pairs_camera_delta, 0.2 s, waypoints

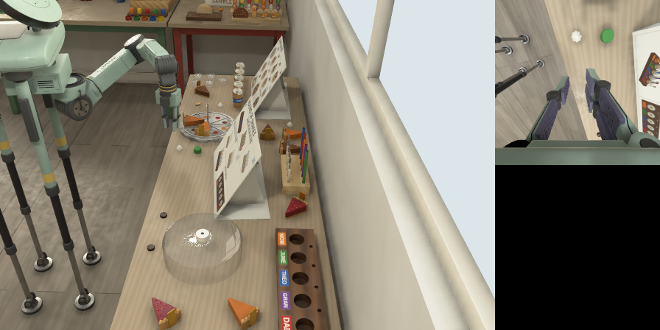R -299 -160 1780, -2 82 57, 96 16 -21, 26. Base. Camera 1045, 2 -82 -57

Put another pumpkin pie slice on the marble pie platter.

position x=-3 y=+26 z=-52 rotation rx=-0.2 ry=+2.2 rz=+1.7
